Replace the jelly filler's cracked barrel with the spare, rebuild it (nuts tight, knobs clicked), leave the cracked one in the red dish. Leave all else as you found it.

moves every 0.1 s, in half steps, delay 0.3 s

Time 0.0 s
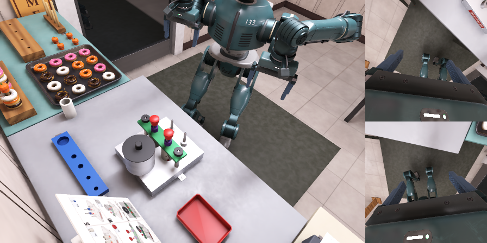C549 R507627465499600500409500541110e468586527 L580629403500600499409500542110e644588441

hold
B503501498
B509505493
B519510485
B529514477
B538518471
B546521465
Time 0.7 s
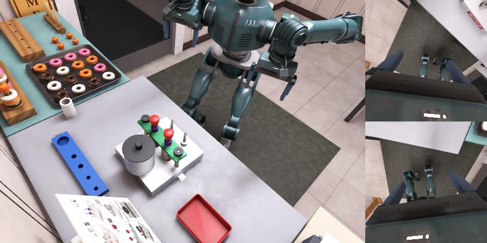C549 R506627463499600500410500543110e468586526 L578629399500600499410500543110e642588436

B552524460
B557526456
B560527454
B561528453
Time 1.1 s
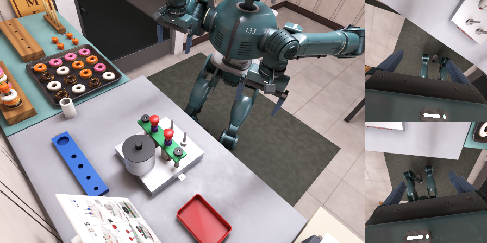C549 R498627450499600500415500552110e467586517 L563629379499600499415500552110e631588409

B561528453
B560527454
B557526456
B552524460
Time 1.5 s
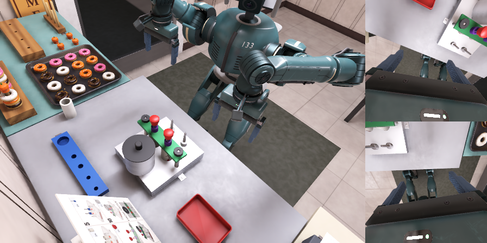C549 R486627434499600500423500564110e464586504 L540629354499600499423500564110e612588375

B545521464
B538517470
B530514477
B521510484
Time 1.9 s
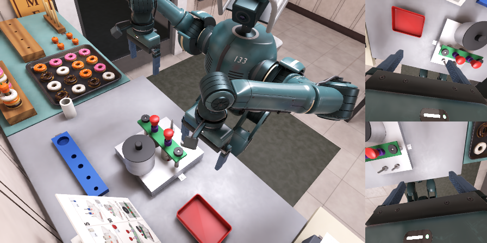C549 R473627421499600500431500573110e460586494 L518630336499600500431500573110e591588347

B511506491
hold
hold
hold
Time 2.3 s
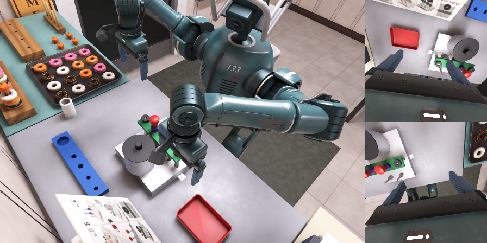C549 R467627416500600500435500576110e458586489 L507630329500600500435500576110e581588336

hold
hold
R503486494500500500460 L505486502500500500460
R511474482500500500460 L514474504500500500460
R525478458500498500460 L536470507500498500460
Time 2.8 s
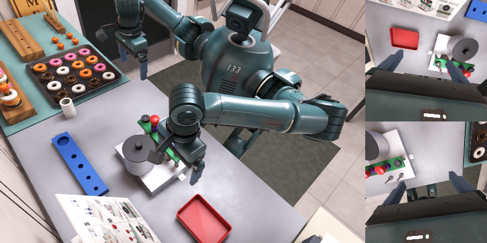C549 R468627416499600500435500576110e459586490 L507629329499600499435500576110e582588336

R539490434500498500460 L560474512502498499460
R548506418500498500460e524482420 L576486517502498499460
R549518415500498500465e526488416 L585502521502498499464
R548530418e523498418 L587516520
